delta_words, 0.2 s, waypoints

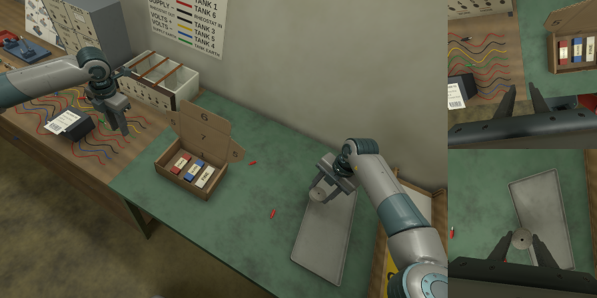R 418 723 370, 1 100 0, 59 0 -80, 55. L -304 643 543, 0 100 1, 88 0 -47, 36. Base. Camera 1687, 8 80 60, 100 -10 0

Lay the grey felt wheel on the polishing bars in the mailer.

R left 76 up 9 near 5 ccw 4 tipleft 1 close 8 L right 0
